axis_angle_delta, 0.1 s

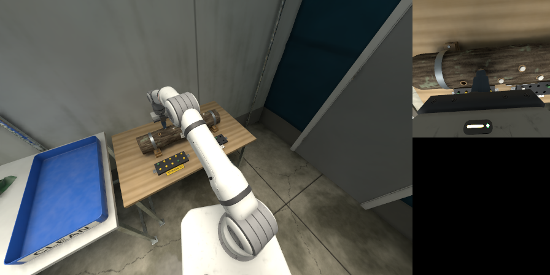R 701 306 160, 0 0 -100, 36 -93 0, 0. Camera 1 138 793, 66 -11 -75, -16 -99 0

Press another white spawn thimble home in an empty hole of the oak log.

position: 0.0 0.0 -1.3; rotation: 0.42 -0.88 -0.20 0.1; gripper: 0.0
